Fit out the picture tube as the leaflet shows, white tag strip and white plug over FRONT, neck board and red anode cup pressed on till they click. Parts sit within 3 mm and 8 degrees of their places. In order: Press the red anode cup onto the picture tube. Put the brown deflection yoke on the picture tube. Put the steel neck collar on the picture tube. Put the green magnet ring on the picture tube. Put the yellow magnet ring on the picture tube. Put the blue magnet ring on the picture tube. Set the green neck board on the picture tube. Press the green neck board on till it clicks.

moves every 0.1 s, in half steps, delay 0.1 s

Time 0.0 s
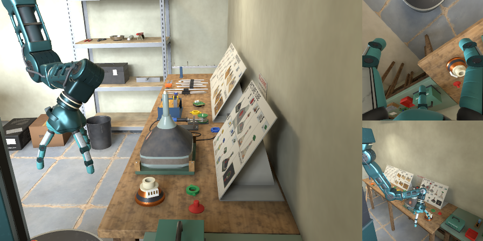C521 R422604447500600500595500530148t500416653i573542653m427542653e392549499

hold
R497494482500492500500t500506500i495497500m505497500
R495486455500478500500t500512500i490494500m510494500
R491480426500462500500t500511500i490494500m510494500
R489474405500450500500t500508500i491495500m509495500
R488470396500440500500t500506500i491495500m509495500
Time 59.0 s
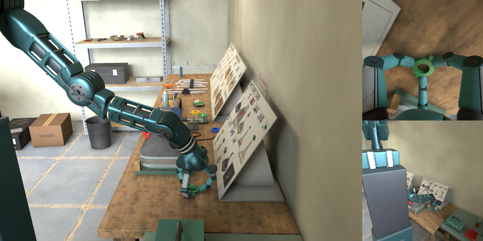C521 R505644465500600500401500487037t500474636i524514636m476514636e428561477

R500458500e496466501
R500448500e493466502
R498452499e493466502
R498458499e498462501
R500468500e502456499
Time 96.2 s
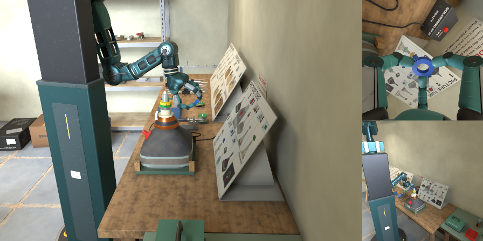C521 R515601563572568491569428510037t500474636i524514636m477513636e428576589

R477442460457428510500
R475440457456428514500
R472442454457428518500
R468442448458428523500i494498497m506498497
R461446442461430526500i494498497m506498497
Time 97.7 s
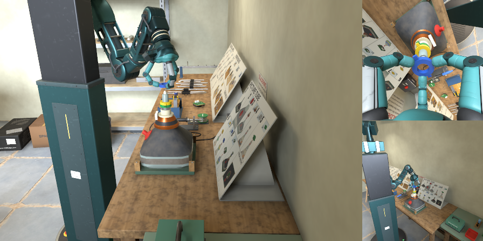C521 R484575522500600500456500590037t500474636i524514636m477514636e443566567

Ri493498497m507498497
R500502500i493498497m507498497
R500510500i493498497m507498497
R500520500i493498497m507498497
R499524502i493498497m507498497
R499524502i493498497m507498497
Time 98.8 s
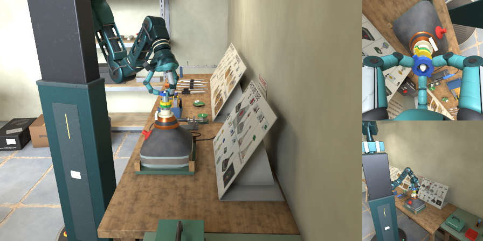C521 R484582522500600500456500590037t500474636i524514636m477514636e439569570

R500526500i493498497m507498497
R500524500i493498497m507498497
R500516500i493498497m507498497
R500508500i493498497m507498497
Ri493498497m507498497
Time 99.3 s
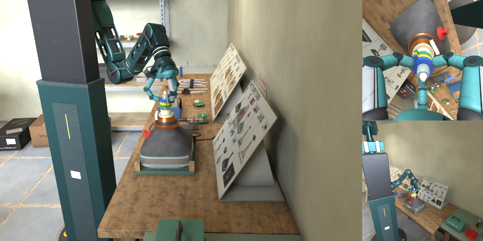C521 R484588522500600500456500590037t500474636i524514636m477513636e436571572

Ri493498497m507499497
Ri493498497m507499497
Rt500504499i493498498m507499498
Rt500498505i498501504m501502504
Rt500483514i516510516m484511516
Rt500457518i537522518m463522518
R500502500t500450510i544526510m456526510
Rt500464502
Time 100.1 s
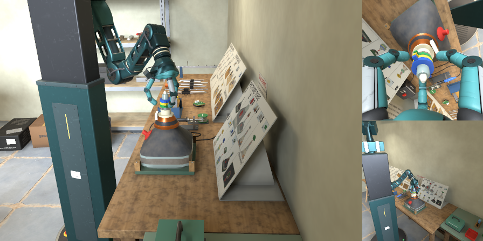C521 R484589522500600500456500590077t500453652i541524652m459524652e436571572

Rt500483497i515509497m484509497
Rt500494498
hold
R500496500t500505500i498499500m502499500
R500480500t500513500i493496500m507496500
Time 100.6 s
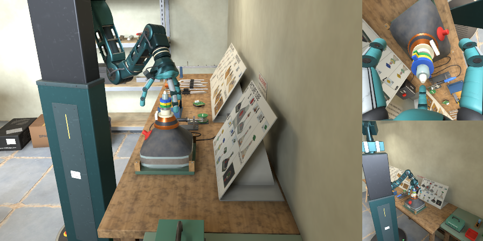C521 R484589522500600500456500590148t500416652i572542652m427542652e436571572

R500460500t500513500i490494500m510494500
R500438500t500509500i491495500m509495500
R501428504t500505500i491495500m509495500
R506440527498500499500t500504500i490495500m509495500
R514462558499498498500t500504500i490495500m509495500
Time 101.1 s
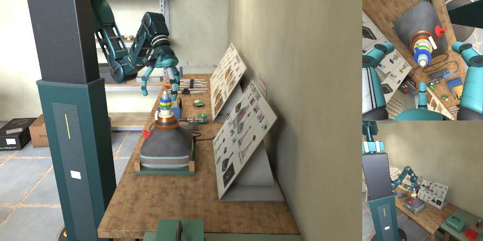C521 R484575523500600499456501590118t500433653i558534653m441534653e443567568

R520482585497496495500t500506500i491495500m509495500
R524498601495496494500t500507500i490494500m510494500
R524508608495494494500t500508500i491495500m510494500
R524514608497494495500t500508500i496498500m504498500
R522520607499494496500t500508500i497498500m504498500
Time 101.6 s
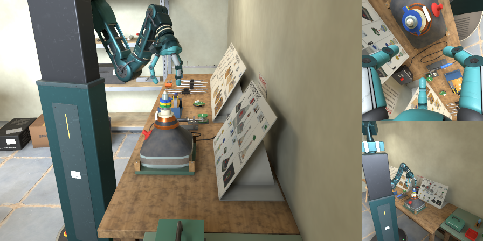C521 R489573547505600495453506588089t500443653i544525653m456526653e443571582

R523522605499494496500t500508500
R523524605501496496500t500509499i483490497m517490497
R522524607501496496500t500501500i499499500m501499500
R520526606501494498500t500499500
R523526605502494499500t500499500
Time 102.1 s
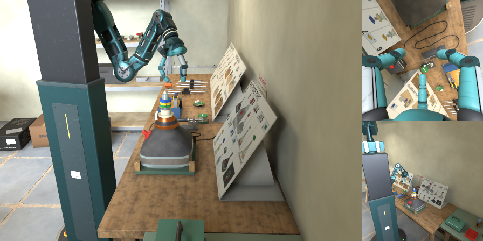C521 R495578572509599495450509586068t500453652i534520652m465520652e439573593

R523528605502496499500
R523528605502496499500
R521528604504496499500
R521528604504496499500
R521528604
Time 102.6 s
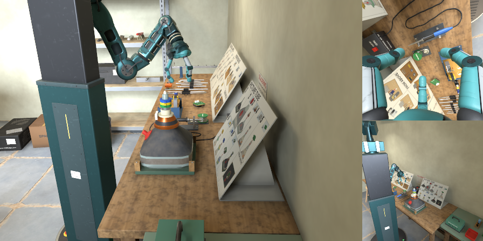C521 R501586603510599497446508584079t500452652i541524653m459524653e438573604

R523528605504498501500
R521528604
R521526604503500503500
R518526606503500503500
R518524608505502506500
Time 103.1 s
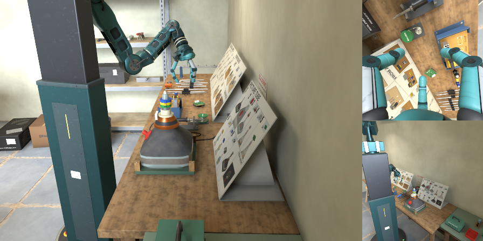C521 R506594631508600498445506584079t500452652i541524653m459524653e444568617

R518524606503502505500
R518522606502504507500
R516522607502504507500
R516520605502506507500
R513518594503504505500
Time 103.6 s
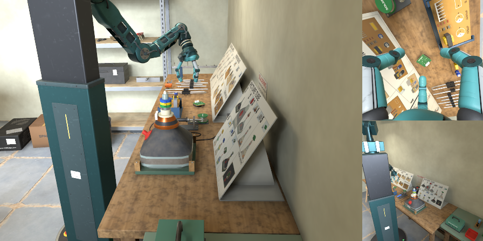C521 R510600659502600499448502585079t500452652i541524653m459524653e453555634

R511514574501504504500
R504508541501502502500
R500502513
hold
hold
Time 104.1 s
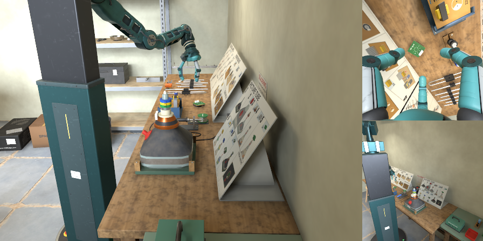C521 R512602673500600500450500587079t500452652i541524653m459524653e457547641

hold
R500502500
hold
hold
R499500498
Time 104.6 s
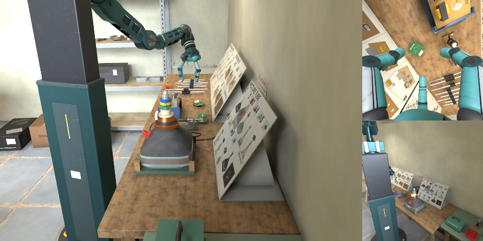C521 R512602673500600500450500587079t500452652i541524653m459524653e457548641

hold
hold
B501500499
B508500489
B520500474
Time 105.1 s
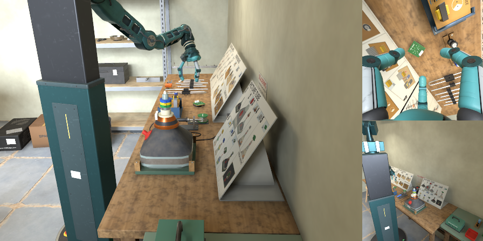C521 R512602672500600500450500587079t500452652i541524653m459524653e457548641

R504502501 B528499463
B525499467
B513500483
R496498499
hold
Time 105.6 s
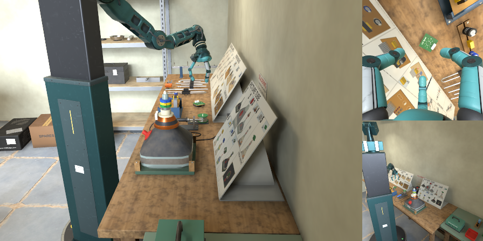C521 R526604672499600499458500591079t500452652i541524653m459524653e467548645

hold
hold
hold
hold
hold
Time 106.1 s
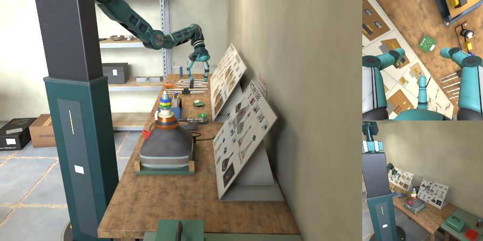C521 R524603672500600500458500591079t500452652i541524653m459524653e466548645

hold
hold
hold
R501506502
R501518502e500516500
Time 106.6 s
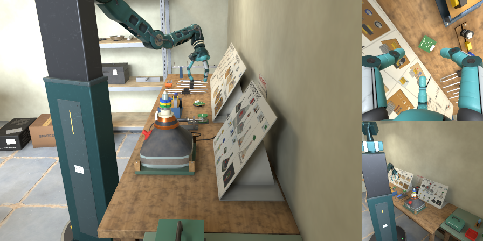C521 R524602671500600500458500591079t500452652i541524653m459524653e466548645

R500532500e500534500
R499544498e500546500
R500552500e500544500
R500552500e500542500
R500544500e500542500
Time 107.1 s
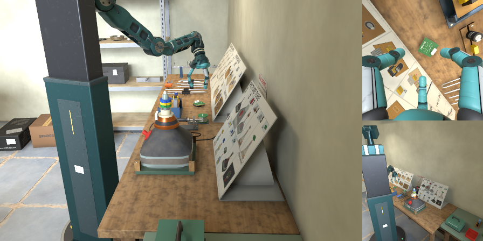C521 R524613671500600500458500591079t500452652i541524653m459524653e466556645

R500542500e500542500
R500540500e500542500
R500538500e500542500
R500528500e500542500
R500514500e500526500
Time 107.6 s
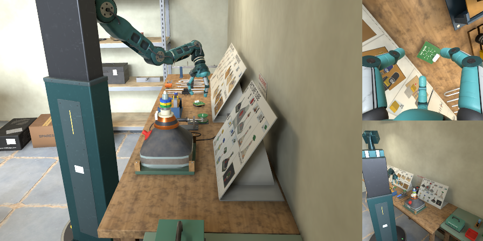C521 R524625671500600500458500591079t500452652i541524653m459524653e466569645

hold
hold
hold
hold
R498520501
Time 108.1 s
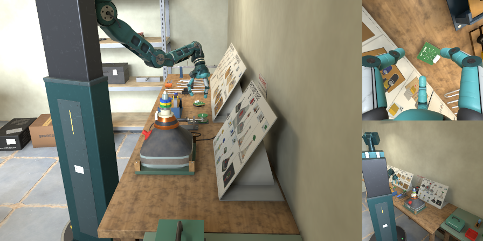C521 R524625671500600500458500591079t500452652i541524653m459524653e466570645

R498540501500498500500
R496550501
R496548501
R498544501
R500538500
